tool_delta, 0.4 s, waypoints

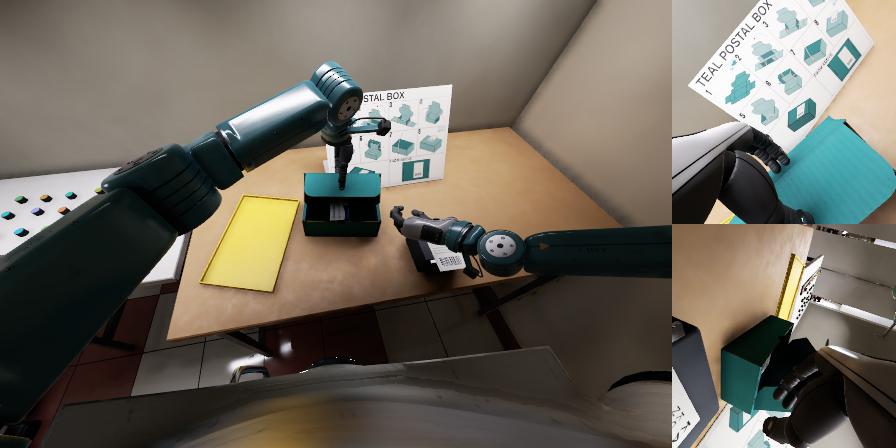R 183 444 357, 0 44 90, -100 -1 1, 21, tips 15 29 124, 21 65 126, 4 64 125. L 15 385 427, 0 96 -28, 0 -28 -96, 59, tips 15 -9 125, 21 -83 126, 4 -84 125. Base. Head -6 54. Camera 1417, 0 81 59, 100 0 0

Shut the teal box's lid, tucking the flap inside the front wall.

R500500500500500500499t500500500i500500500m500500500 L503509524531500501496t500496500i500500500m500500500 B500500500
